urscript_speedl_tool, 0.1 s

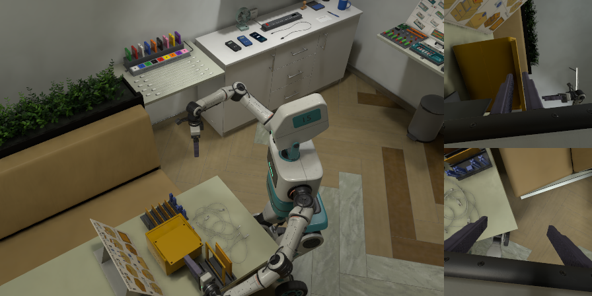R -114 1619 1561, 0 100 0, -13 0 99, 128. L -129 1749 959, -60 5 80, -3 -100 4, 20. Base. Camera 1906, 1 72 69, 100 -2 0

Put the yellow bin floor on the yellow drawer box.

speedl(in_tool([0.000, 0.000, 0.000, 0.00, 0.00, 0.00]), a=5) # right
rq_move(0) # right
speedl(in_tool([-0.002, 0.079, 0.003, 0.00, 0.00, 0.00]), a=5) # left
rq_move(216) # left
set_base([0.000, 0.000, 0.00])
